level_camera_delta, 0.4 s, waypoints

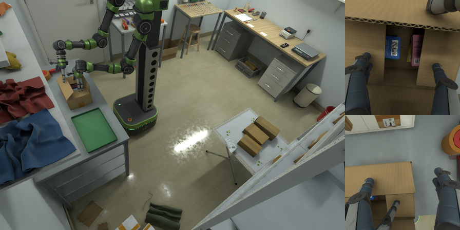R -735 1152 1223, -25 95 -18, -59 0 81, 126, tips 0 -73 147, 12 74 146, -12 74 146. L -606 1199 1189, -17 97 -15, -59 2 81, 126, tips 0 75 146, 12 -74 147, -12 -73 147. Base. Camera 1333, 13 77 62, 99 -16 0

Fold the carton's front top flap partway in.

R493497496499500501500t500499499i500499500m500500500 L505481502500500500500t500501499i500500500m500499500 B500499500
